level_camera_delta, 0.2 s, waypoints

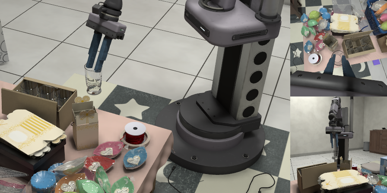R -127 859 1362, -27 91 -31, -77 -1 64, 26. Camera 1091, 3 58 81, 100 -5 0

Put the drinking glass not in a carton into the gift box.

R498480489500511500507
